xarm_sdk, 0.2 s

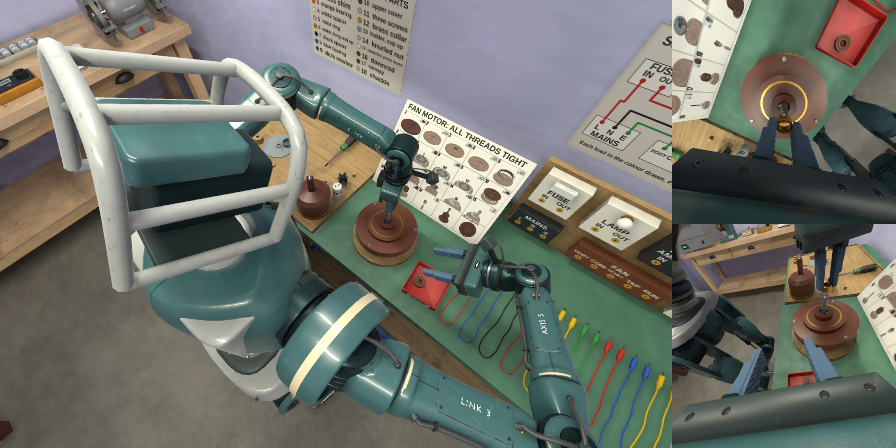R 374 -230 211, -17 85 -50, 98 20 0, 55. L 452 -43 193, 0 0 -100, -95 -31 0, 20. Base. Camera -10 -288 928, 36 37 -85, 67 -74 -3
right.set_servo_cartesian([373.9, -230.2, 211.4, -179.5, -60.2, 101.0])
right.set_gripper_position(424)
left.set_servo_cartesian([451.6, -43.0, 193.0, -179.9, 0.2, -71.9])
left.set_gripper_position(155)
base.move(0.0, 0.0, 0.0)

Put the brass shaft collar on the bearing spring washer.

right.set_servo_cartesian([373.9, -230.2, 211.5, -179.5, -60.2, 101.0])
left.set_servo_cartesian([451.6, -43.2, 191.9, -179.9, 0.2, -71.9])
left.set_gripper_position(79)
